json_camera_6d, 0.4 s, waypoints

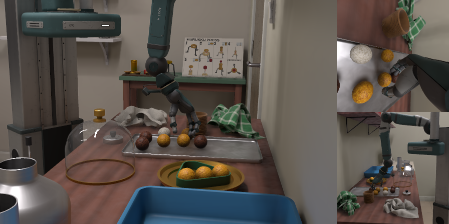R 50 64 1382, 1 95 -32, 84 17 52, 50, tips 15 14 125, 21 79 126, 4 79 125. Camera 419, 1 -98 -22
{"arm": {"position": [0.050, 0.064, 1.382], "rotation": [-0.545, 0.277, 0.791, 0.838, 0.166, 0.519], "gripper": 0.050, "thumb": [0.015, 0.014, 0.125], "index": [0.021, 0.079, 0.126], "middle": [0.004, 0.079, 0.125]}}

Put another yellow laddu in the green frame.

{"arm": {"position": [0.050, 0.084, 1.386], "rotation": [-0.545, 0.278, 0.791, 0.839, 0.165, 0.519], "gripper": 0.051, "thumb": [0.015, 0.013, 0.125], "index": [0.021, 0.080, 0.126], "middle": [0.004, 0.079, 0.125]}}
